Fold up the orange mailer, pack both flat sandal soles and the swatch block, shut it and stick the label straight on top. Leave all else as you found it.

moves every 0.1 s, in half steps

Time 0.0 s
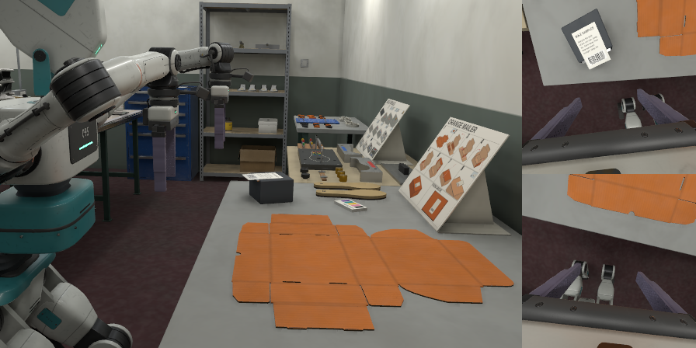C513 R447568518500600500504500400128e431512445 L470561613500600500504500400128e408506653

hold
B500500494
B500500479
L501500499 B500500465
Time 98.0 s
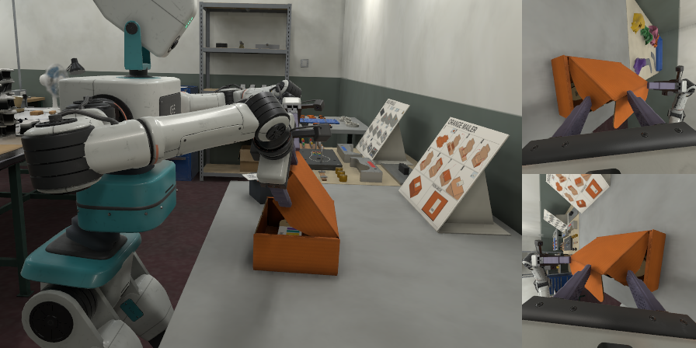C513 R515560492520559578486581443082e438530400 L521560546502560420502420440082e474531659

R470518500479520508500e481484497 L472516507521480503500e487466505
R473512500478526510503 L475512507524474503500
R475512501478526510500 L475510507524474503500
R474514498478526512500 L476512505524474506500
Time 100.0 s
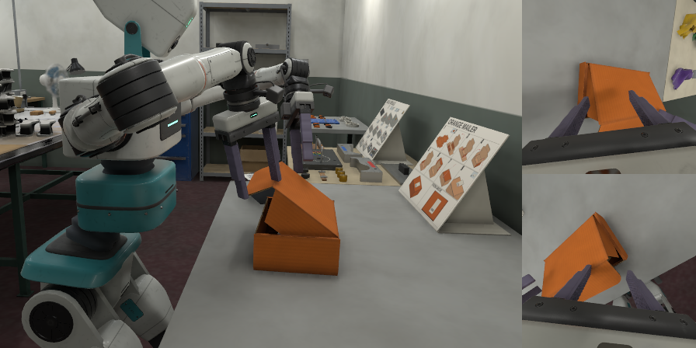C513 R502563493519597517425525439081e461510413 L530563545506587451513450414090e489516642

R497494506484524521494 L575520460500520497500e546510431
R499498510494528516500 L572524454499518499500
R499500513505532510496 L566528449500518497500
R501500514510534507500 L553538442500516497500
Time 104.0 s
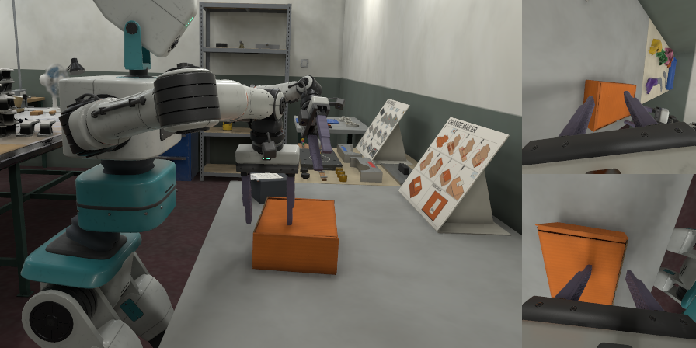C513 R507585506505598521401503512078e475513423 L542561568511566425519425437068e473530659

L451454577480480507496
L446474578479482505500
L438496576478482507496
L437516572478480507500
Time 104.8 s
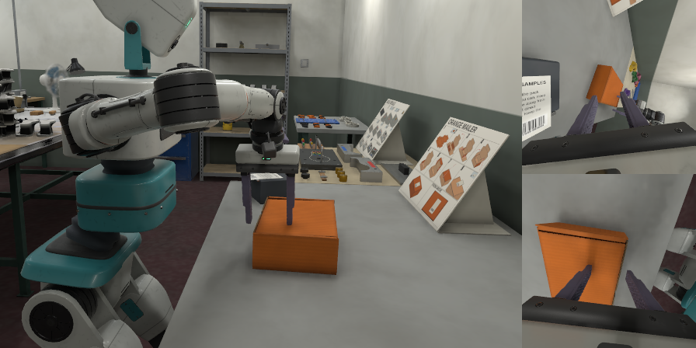C513 R507585506505598521401503512078e475513423 L514562601533542415540412473052e419529674

L435538568480482504496
L434538570480482507500
L434538570480482507496e412518471
Re503508500 L437540569482482505500e413548464
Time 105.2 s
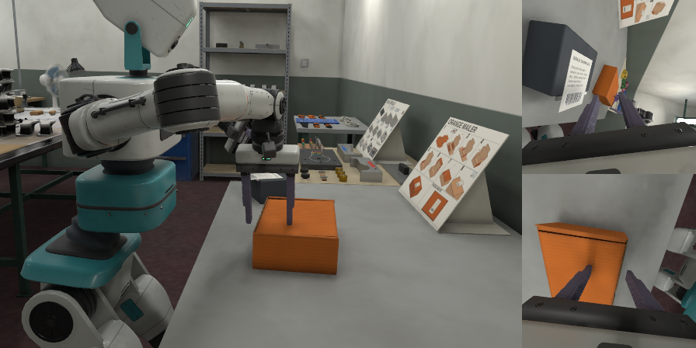C513 R507585506505598521401503512079e475514423 L499571616545529415545411493044e397529668

L435540568482482505496e417562457
L439540564482482505500e429562454
L449540550482482505500e447544460
L484530512489490503500e481524482
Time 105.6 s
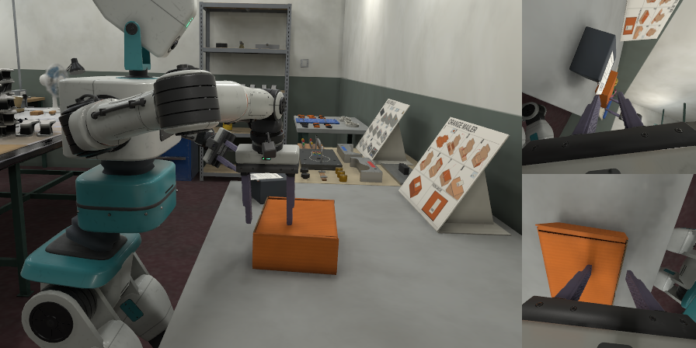C513 R507585506505598521401503512079e475514423 L486579630557518420547413514040e382542658

L514518475497498503500
L519508474
hold
L501502499
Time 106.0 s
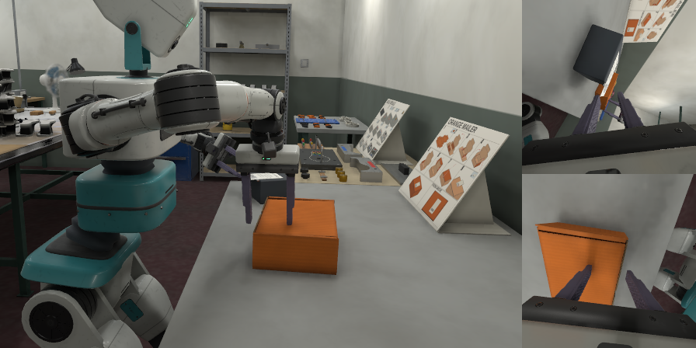C513 R507585506505598521401503512079e475514423 L488582626557517420548414515040e383543658

hold
R496504499 L503500497
R499478499 L512502484
R507450495502500507472 L520506469
R532450491508502512500 L521508468500498500500
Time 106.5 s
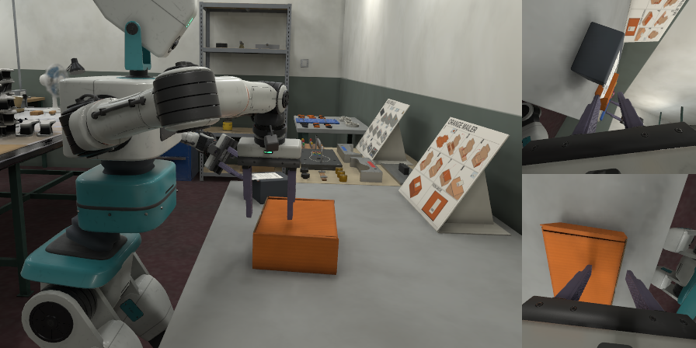C513 R507580506503598521401500512078e474512423 L490582622557517420548414515040e384544659

R557470487514502521460 L517506475501498499460
R573486482515502525460 L511504483
R576492482517502523460e530516527 L505502494
R566494484515502519477
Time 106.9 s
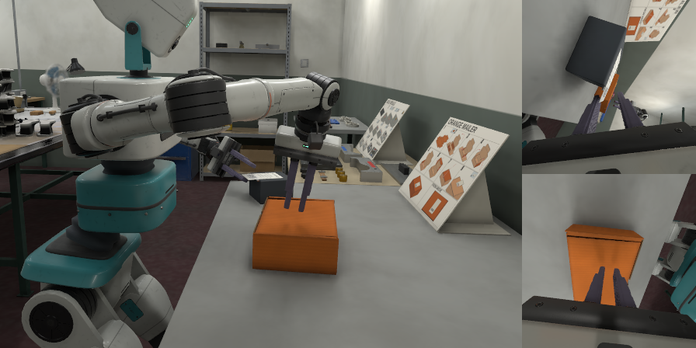C513 R522575503486594532403481512009e479516427 L493583619558518420547413515034e385545660

R552496488509502514500
R529500492505500507500
R510500498
hold
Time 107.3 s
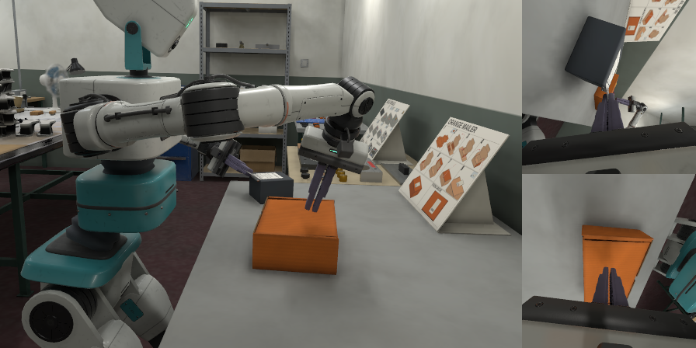C513 R529575501479591537404474511004e483518431 L493583619558517420547413515000e385545660

L497496500499500501500
L496470502
L496438504
L493420507
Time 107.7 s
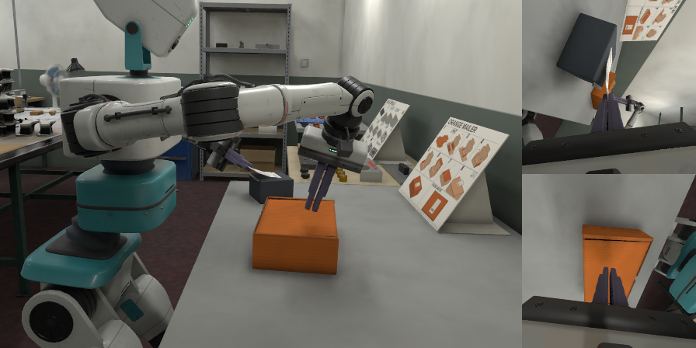C513 R529575501480591537404474511004e483518431 L493576619558517420548413516000e383542659

L495422506
L497452503
L500484500
hold
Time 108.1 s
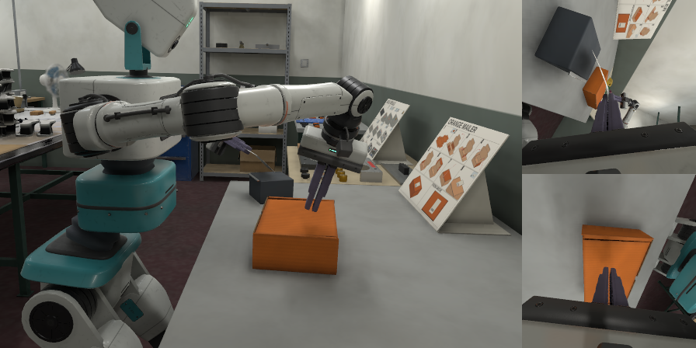C513 R529575501480591537404474511004e483518431 L492566620558518420548414515000e381539658

hold
L511494467499504501500
L522486431499508504500
L529482412500510506500
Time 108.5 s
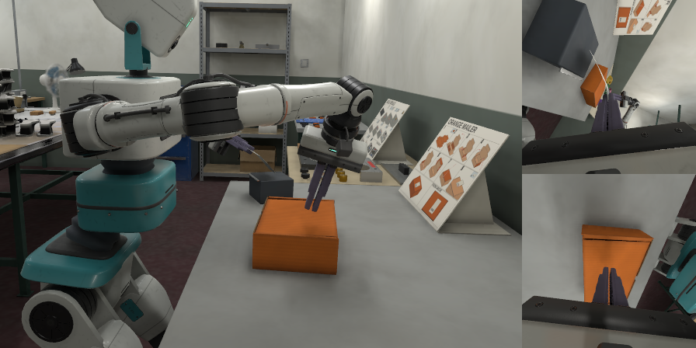C513 R529575501480591537404474511004e483518431 L494564612555518418550414515000e384538660

L530480405499512507500
L531480401499514507500
L531480401499512507500
L531480401499512507500
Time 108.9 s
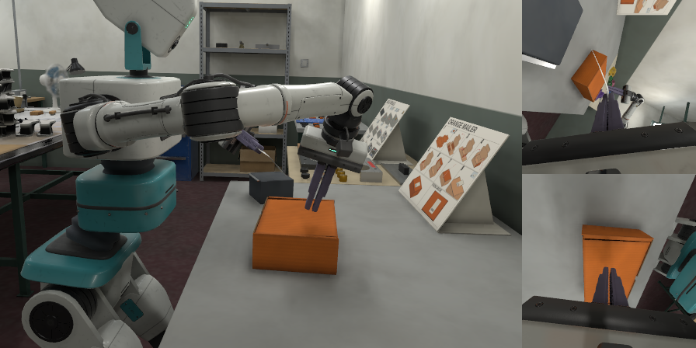C513 R529575501480591537404474511004e483518431 L501559591545520413555417510000e399535668

L531480401499512507500
L531482401499512507500
L531486401499512507500
L531492401499512507500
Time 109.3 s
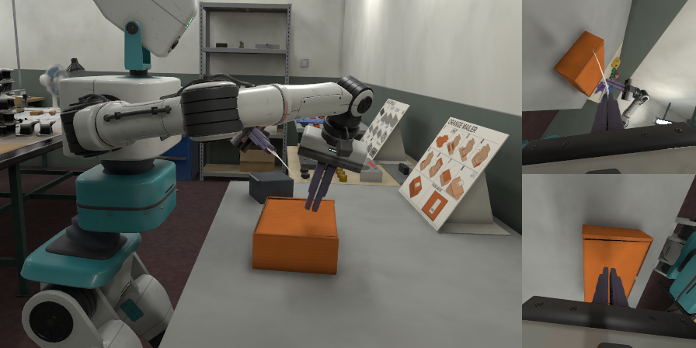C513 R529575501480591537404474511004e483518431 L508556568535522409561421504000e424532674

L532498399499510507500
L532504399499510507500
L534508401499512507500
L534512401502512507500
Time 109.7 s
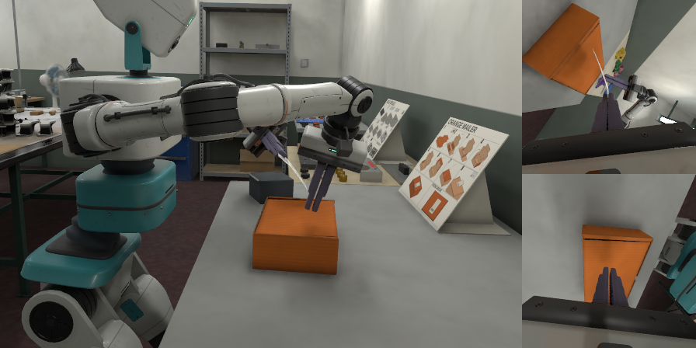C513 R529575501480591537404474511004e483518431 L515556546525523406566425499000e454532669

L534512401502512507500e622492441
L534512401499512507500e612496434
L531516407499510507500
L523528437500506506500
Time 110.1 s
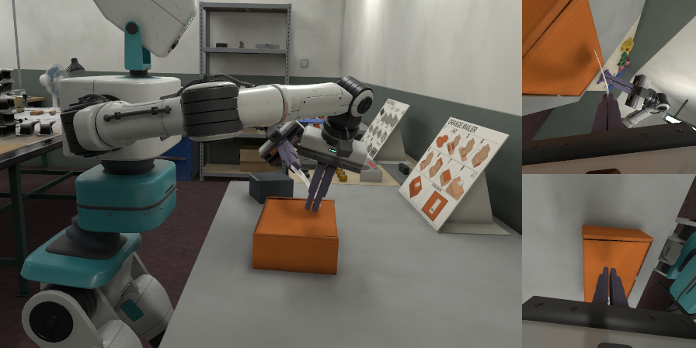C513 R529575501480591537404474511004e483518431 L522559524514524404570429492000e479532655

L509540470
L483552492500500500500
R502502507 L462556503
R505510539 L459552506
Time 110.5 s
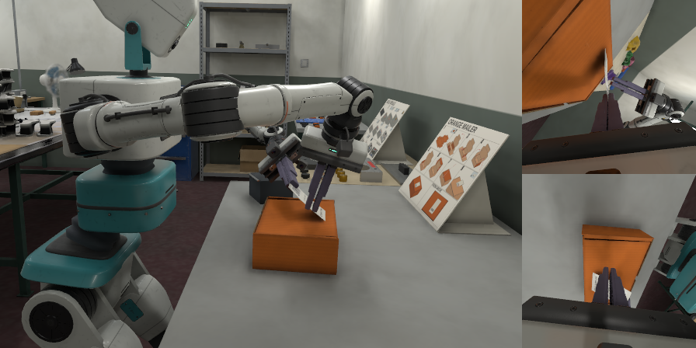C513 R529575501480591537404474511004e483518431 L519570520513524404570429491000e481539653

R509520576 L472550507
R510524593 L486546503
R510526587 L494538500
R505532554 L500522500
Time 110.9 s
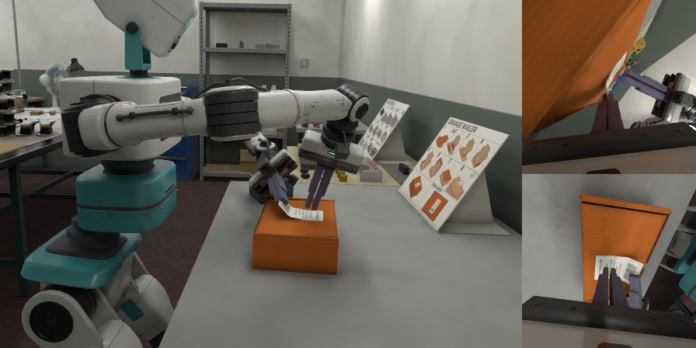C513 R531580520479591536404474511004e490520443 L515580521513524404570429492000e478546654

R502536518
R500524500
L499500499
hold
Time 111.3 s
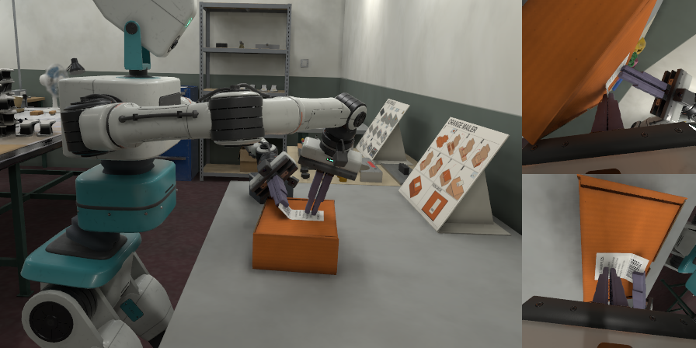C513 R531584522480591537404474511004e491522445 L515580521513524404570429492000e478547654

hold
L504496498500500500516
L507492498
L508492497
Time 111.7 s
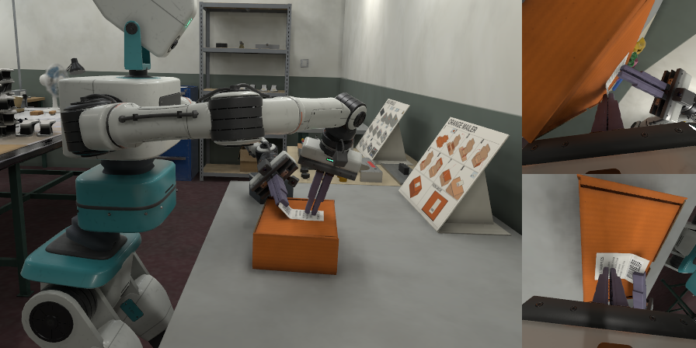C513 R531584522480591537404474511004e491522445 L515580521513525404570429491000e478546654

L504492498
L480476501
R500506497 L455458511
R497492497 L471450541
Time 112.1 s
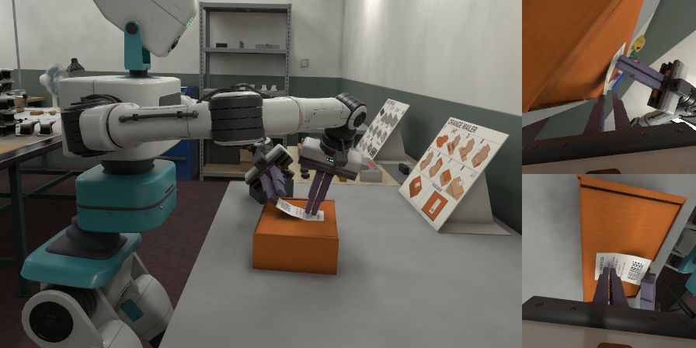C513 R531584522480591537404474511004e491522445 L510574522513524404570429492016e477541656

R490478499 L498452571499500501512
R465480503e486480479 L510458587500502506500e427476550
R444496505e482484470 L511466592502502513517
R456520503 L514472591502500518500
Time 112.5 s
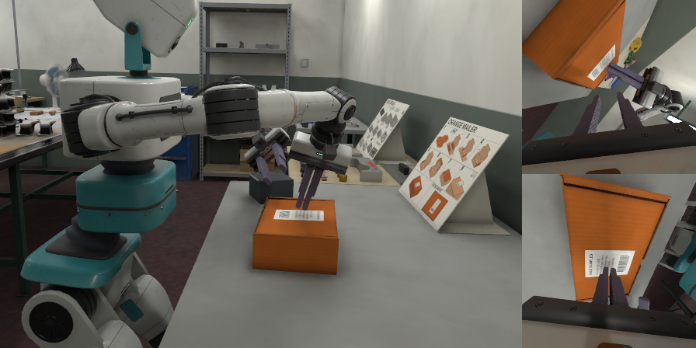C513 R524581523480591537404475512004e489519441 L511565540512526404573433491045e462535666

R482532502 L514480594502500521518
R493506502 L514482594502502521500
R487478502 L514482594502502521517
R465480506 L514482594502500521500
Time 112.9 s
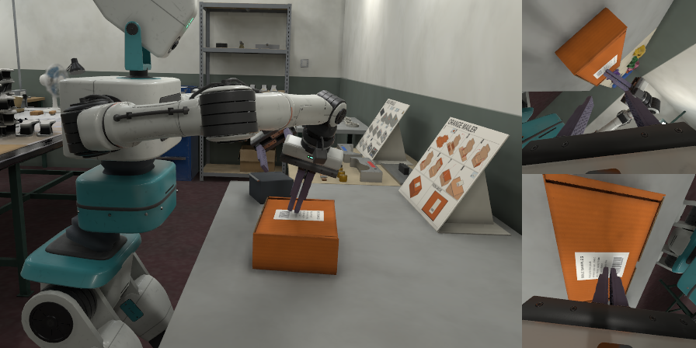C513 R521582523480591537404474511004e488519439 L513560561507529405583445490081e450533671

R445496507 L514482591502500521509
R458520505 L511484577501500517500
R483530501 L508490556502500513500
R496502502 L507496531
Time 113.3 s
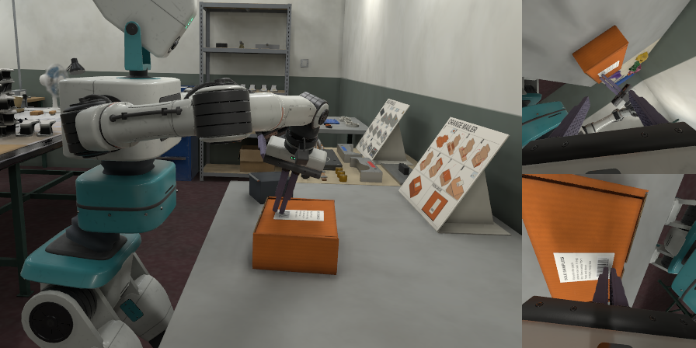C513 R513584524480591537404475512004e486519436 L515557578504531405590457489090e444532672

R497468494
R497442468 L500500500
R493432437500500500525e464470459
R489448414
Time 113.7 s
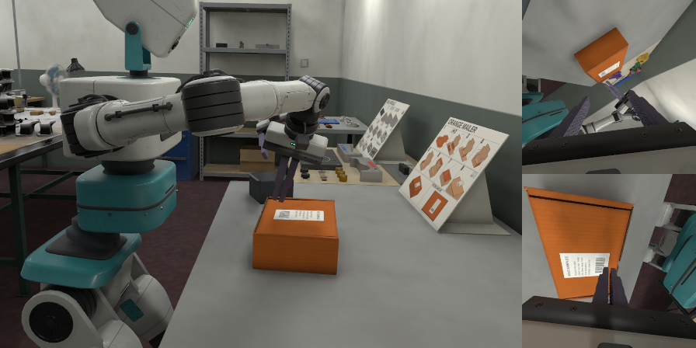C513 R512573517480591537404475512004e482515431 L516557579503531405590457489090e444532672

R487468401500500500540
R485478397500500503540
R485480397500500503540
R487482399500500500532
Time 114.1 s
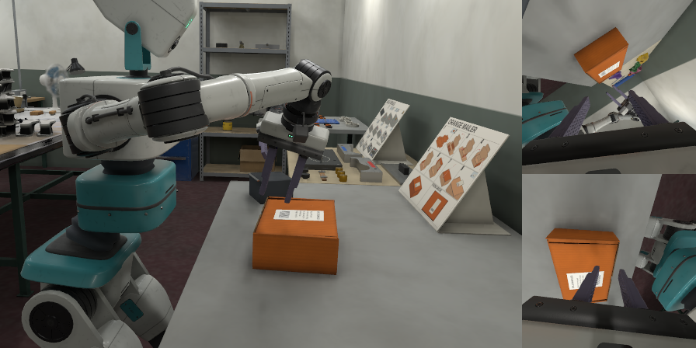C513 R509567494480591538404474512044e469516417 L516557579503531405590457489090e444532672

R487484401497500500540e444502460
R488486416499498501540
R493488437499498501527
R497494465
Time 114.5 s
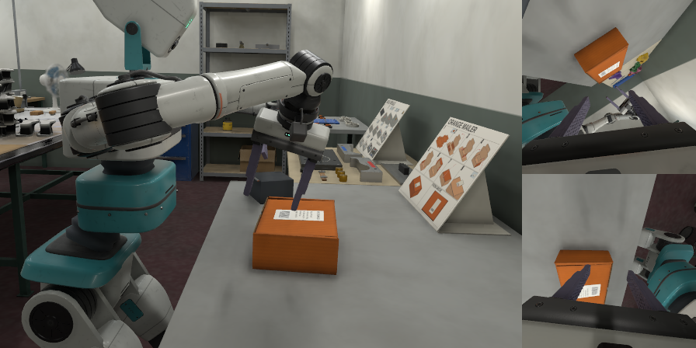C513 R506564476480591537404474512084e459517410 L516557579503531405590457489090e444532672

hold
hold
hold
hold
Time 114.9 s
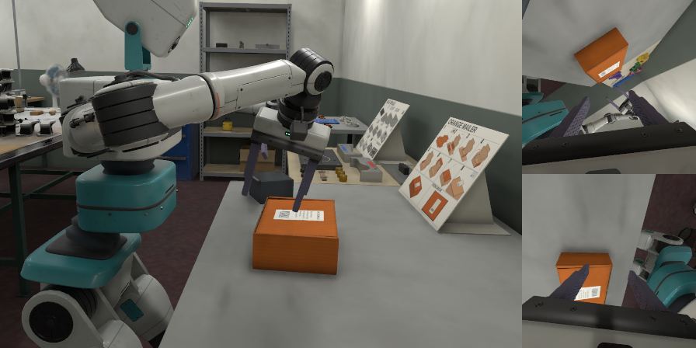C513 R506564475480591537404474512090e458517409 L516557579503531405590457489090e444532672

hold
hold
hold
hold
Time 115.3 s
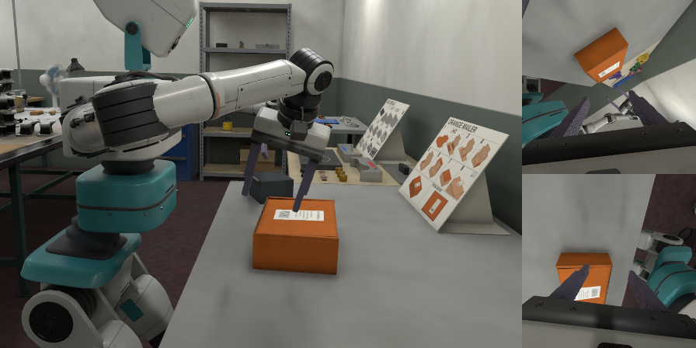C513 R506564475480591537404474512090e458517409 L516557579503531405590457489090e444532672

hold
hold
hold
hold
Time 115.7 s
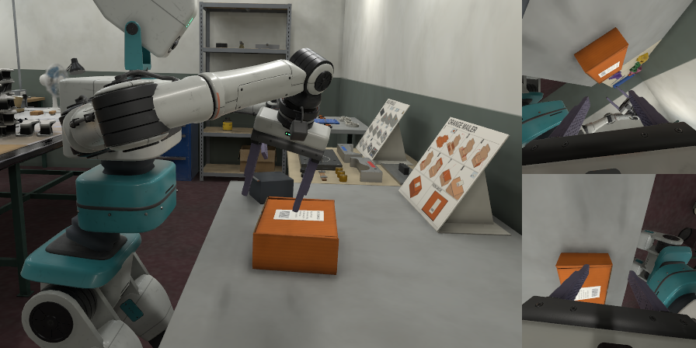C513 R506564475480591537404474512090e458517409 L516557579503531405590457489090e444532672

done
